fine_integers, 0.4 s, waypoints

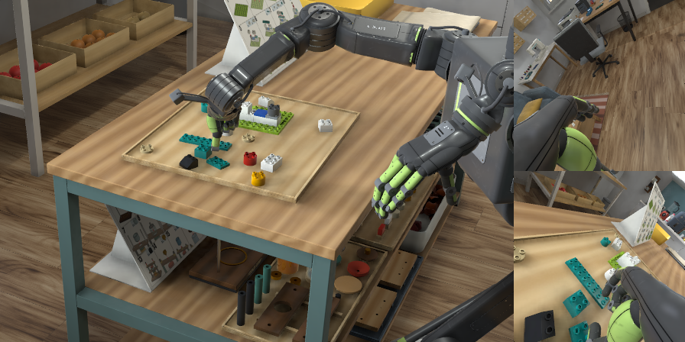R 559 -338 49, 0 -11 -99, -16 -98 11, 26, tips 17 18 106, 16 75 107, 6 44 74, -10 41 66, -21 39 60. L 358 355 293, 0 0 -100, -100 0 0, 96, tips 15 12 123, 21 -106 124, 4 -106 125, -13 -107 122, -28 -104 102. Base. Camera 817 1325 912, -19 -85 -49, -98 19 4
55901,-33784,4942,30225,-2420,127,2564,1658,1847,10639,1646,7463,10716,612,4358,7432,-954,4067,6570,-2134,3890,5984,35779,35521,29273,22221,-22172,27,9600,1501,1196,12309,2112,-10564,12424,401,-10617,12530,-1257,-10692,12153,-2816,-10435,10223,0,0,0

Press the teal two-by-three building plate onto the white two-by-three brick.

55606,-31747,4952,29159,-9481,982,2544,1636,1825,10629,1634,7447,10694,688,4359,7448,-955,4071,6522,-2096,3861,5921,35803,35555,29252,22230,-22180,23,9600,1500,1195,12309,2112,-10563,12425,401,-10616,12531,-1257,-10692,12153,-2817,-10435,10224,0,-3,-2
